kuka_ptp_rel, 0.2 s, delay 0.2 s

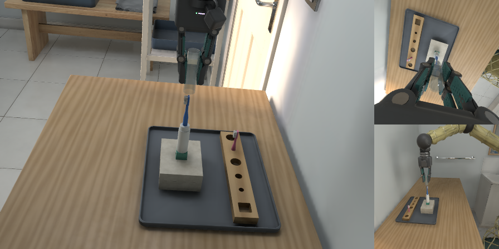R joints 123 15 57 86 -55 -72 -37, 788 49 261, -1 0 -100, -100 -6 1, 20. Torso joints 612. Base. Camera 770 -595 582, 3 82 -57, 99 4 10

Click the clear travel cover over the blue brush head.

PTP_REL {A1 -0.23, A2 -0.04, A3 -0.19, A4 0.04, A5 -0.13, A6 0.31, A7 0.00}
GRIP(14.7)
